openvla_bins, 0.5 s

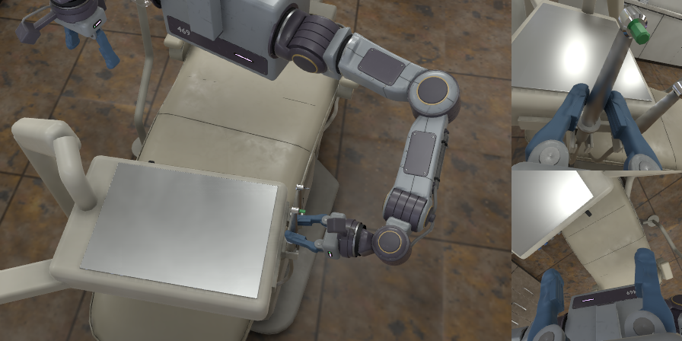R -274 -201 930, 2 53 85, -85 -44 29, 72. L 73 108 1028, -91 -12 39, 32 -81 50, 16. Base. Camera 1880, -2 -53 -85

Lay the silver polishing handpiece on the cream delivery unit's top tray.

128 128 128 128 128 128 255 128 122 119 128 128 128 2 128 128 128
